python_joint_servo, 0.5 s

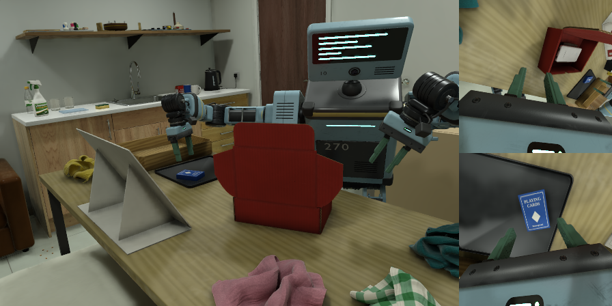R joints -34 82 88 94 -83 110 -86, 357 -607 96, 1 14 -99, 100 -8 0, 79. L joints 136 28 -82 69 118 -86 41, 613 97 181, -3 -50 -87, -7 -86 50, 35. Torso joints 290. Base. Camera 1561 56 475, -90 -35 -27, -35 93 -6
right.servo_j([-0.585, 1.433, 1.535, 1.643, -1.451, 1.916, -1.506])
right.gripper.move(0.079)
left.servo_j([2.380, 0.481, -1.433, 1.210, 2.059, -1.506, 0.720])
left.gripper.move(0.035)
torso.move(0.290)
base.move(0.000, 0.000, 0.000)

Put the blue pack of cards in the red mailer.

right.servo_j([-0.639, 1.390, 1.434, 1.712, -1.461, 1.760, -1.489])
left.servo_j([2.378, 0.482, -1.434, 1.211, 2.058, -1.504, 0.719])
torso.move(0.291)
